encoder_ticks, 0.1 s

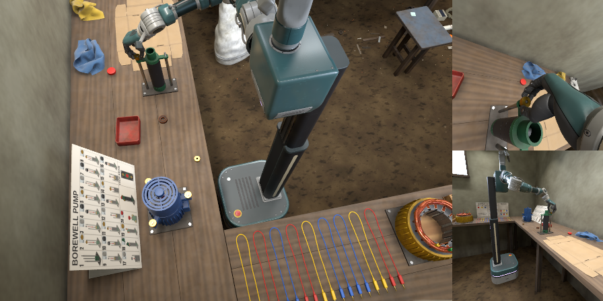R joints -11 69 -2 106 36 -60 55, 466 -455 1031, 0 0 -100, 87 -50 0, 16, tips 16 31 124, 24 62 126, 6 62 125, -10 43 56, -22 42 51. Torso joints 895. Base. Camera 344 518 2036, -13 -41 -90, -97 23 3
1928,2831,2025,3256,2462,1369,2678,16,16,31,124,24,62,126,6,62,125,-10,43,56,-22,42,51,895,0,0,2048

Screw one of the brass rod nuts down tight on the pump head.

1955,2807,2011,3258,2430,1317,2724,2,18,52,117,22,50,122,6,51,120,-11,42,56,-21,41,51,894,0,0,2048
